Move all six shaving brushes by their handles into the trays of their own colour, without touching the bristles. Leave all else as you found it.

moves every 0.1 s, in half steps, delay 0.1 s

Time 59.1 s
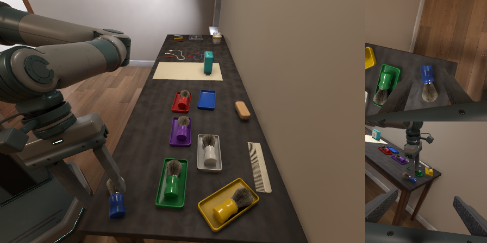C540 R390562250588531537545477413128e267596239 L460593298527594480407520469064e445546395

L504518502
L507536503
L508550505
L509556506
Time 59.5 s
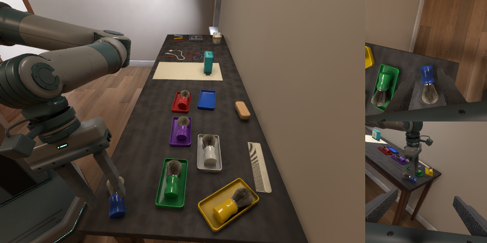C540 R390562250588531537545477413128e267596239 L461598298527594480407520469052e444548396

L509554506
L508540505
L504528502
hold
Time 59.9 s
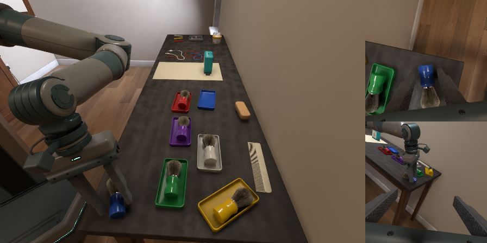C540 R390562250588531537545477414128e267595239 L462606299527594480407520469052e443551397

L500504500
hold
hold
hold
L498498501500500500460
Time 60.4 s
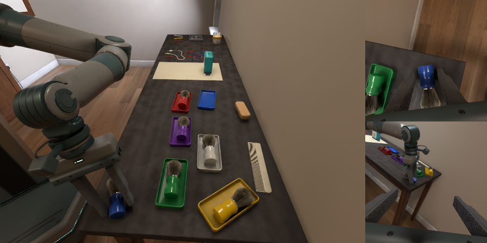C540 R390562250588531537545477414128e267595239 L463607299527594480407520469052e443552397

L498498501500500500460
L498498501500500500460
L498496501500500500490
L496488500500500500490
L493474500500500500490
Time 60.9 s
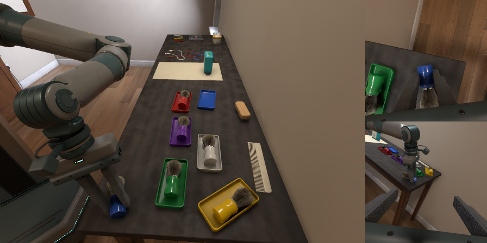C540 R390562250588531537545477414128e267596239 L463607299527594480407520469032e443552397

L488448500
L487420501
L495406522502504499500
L515412554502508499500
